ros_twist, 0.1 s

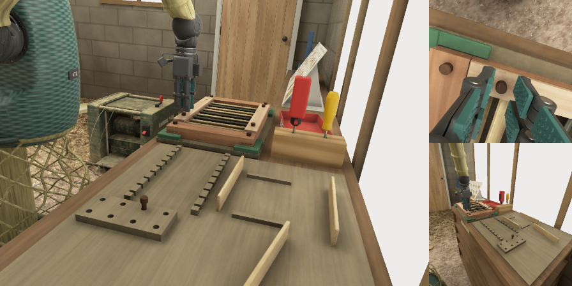R 561 -27 95, 0 0 -100, 21 98 0, 24. Base. Camera 693 -976 344, -3 93 -36, 100 6 7

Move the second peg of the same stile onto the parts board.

twist: {linear: {x: 0.000, y: -0.005, z: -0.052}, angular: {x: 0.00, y: 0.00, z: 0.00}}
gripper: {position: 0.024}
cmd_vel: {linear: {x: 0.000, y: 0.000}, angular: {z: 0.00}}
